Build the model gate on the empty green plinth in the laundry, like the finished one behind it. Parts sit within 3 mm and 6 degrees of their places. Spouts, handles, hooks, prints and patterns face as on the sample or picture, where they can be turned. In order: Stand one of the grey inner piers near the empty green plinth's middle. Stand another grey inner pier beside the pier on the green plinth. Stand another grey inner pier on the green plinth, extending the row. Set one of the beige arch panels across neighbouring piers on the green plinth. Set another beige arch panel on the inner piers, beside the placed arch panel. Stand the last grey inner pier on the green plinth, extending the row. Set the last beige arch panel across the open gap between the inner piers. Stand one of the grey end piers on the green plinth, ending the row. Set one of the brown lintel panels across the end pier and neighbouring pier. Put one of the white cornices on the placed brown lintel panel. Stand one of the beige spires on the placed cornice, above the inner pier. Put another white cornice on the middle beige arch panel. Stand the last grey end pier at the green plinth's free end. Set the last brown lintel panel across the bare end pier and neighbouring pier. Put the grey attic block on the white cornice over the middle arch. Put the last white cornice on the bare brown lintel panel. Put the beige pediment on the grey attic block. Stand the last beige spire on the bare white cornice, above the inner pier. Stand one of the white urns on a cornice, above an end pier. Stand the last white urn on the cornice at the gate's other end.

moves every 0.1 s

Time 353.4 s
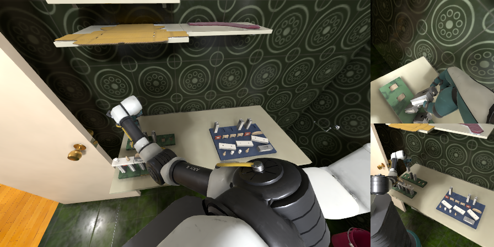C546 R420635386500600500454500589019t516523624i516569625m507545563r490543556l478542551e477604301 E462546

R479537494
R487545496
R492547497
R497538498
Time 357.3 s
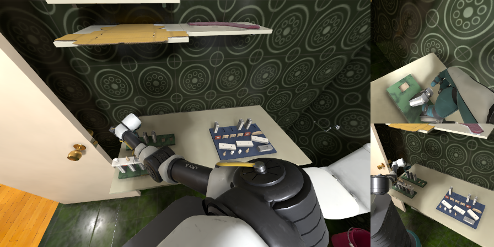C546 R414659385500600500453500588030t515516624i515578626m507544569r490541560l478540555e477602302 E462546

R527487500500501500500m500500505r500500502l500500503
R543491502500503500500r500500502
R553495502500504500500r500500502l501500502
R555496503500503499500t500506500i500494500m500500501r500499504l501499502
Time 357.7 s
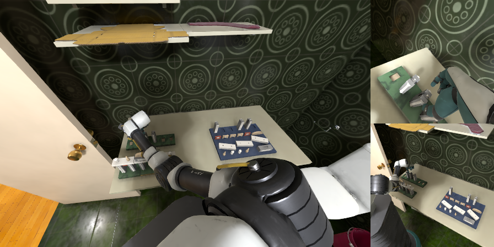C546 R430655386499600500456499590030t515516624i515577626m507544574r490541563l478540558e486613298 E462546

R556498503500503499500t500512500i500488500r500499503
R556499503500504500500t500512500i500488500
R557500502500504500500t500503499i500496499
R556500503500504500500t500509498i501490497m500500498r500500498l500500499
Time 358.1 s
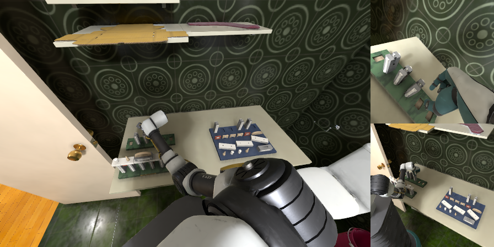C546 R454655387499600501461499592013t515527624i516565625m507544574r490540566l479539559e501622296 E462546

R555501503499503499500t500501499i500496499m499500500r500501500l501500500
R556501503499503499500t501508498i501491498m500500498r500500498l500500499
R556501503500504500500t501513496i502487496m500500497r500500497l500500497
R556501502500504500500t501516495i502485494r500500497l501500497
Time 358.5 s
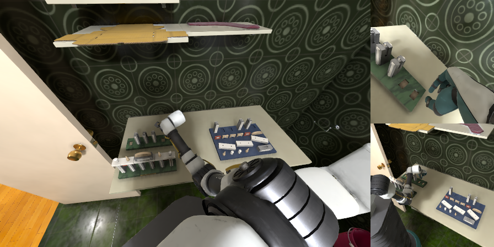C546 R477656389500600500466500594000t516536622i517554622m506544572r490540564l479539558e521627297 E462546

R556501502500504500500t499494502i498507502m500500502r500500502l500500502
R556502503500503500500t499490504i498513504m500500502r500500502l500500502
R555502503500503500500m500500502r500500502l500500502
R555502503500504500500m500500502r500500501l500500501
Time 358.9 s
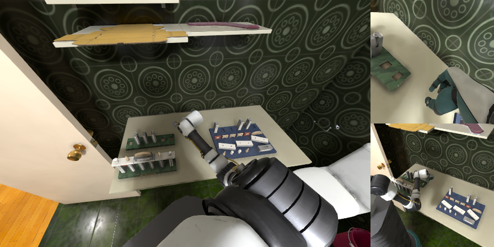C546 R500658390500600500470500595007t515531624i516562625m507544573r490540565l479539559e547625298 E462546

R555502503500504500500
R556503503500504499500
R556504503500503499500
R555505503500503500500
